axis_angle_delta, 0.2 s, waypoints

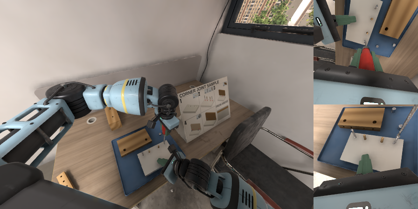R 393 51 37, 30 66 -69, 92 -40 1, 0. L 490 51 155, 4 0 -100, 69 72 3, 27. Base. Camera 191 20 580, 73 18 -65, 23 -97 0

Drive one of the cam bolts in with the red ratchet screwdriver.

right position: -0.1 -0.1 -0.8; rotation: -0.80 0.59 -0.09 1.3
left position: -0.2 -0.2 0.0; rotation: -0.02 0.09 -1.00 11.2; gripper: 0.0
base: 0.0 0.0 0.0
